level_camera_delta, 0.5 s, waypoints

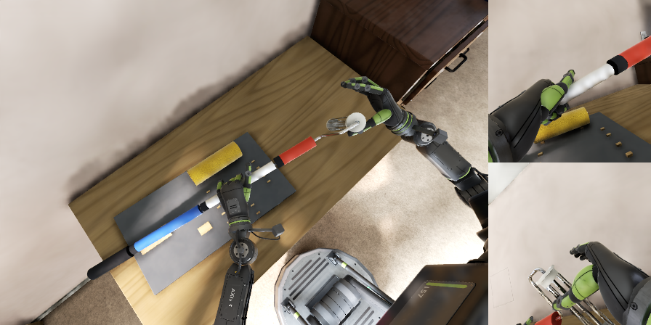R 264 549 370, -98 2 -21, -17 -67 72, 96, tips 15 -14 122, 21 106 124, 4 106 125, -13 107 122, -28 103 103. L -13 744 262, 10 59 80, 40 71 -58, 0, tips 64 -97 78, 22 -34 70, 6 -32 58, -11 -30 54, -28 -43 68. Base. Camera 1668, 0 92 38, 100 0 0

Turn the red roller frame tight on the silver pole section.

R464518581500500500500t502506502i499501499m500500500l500501499 L500500500499501502500t501502502i500500495m500498499r499498496l500499498 B500500500
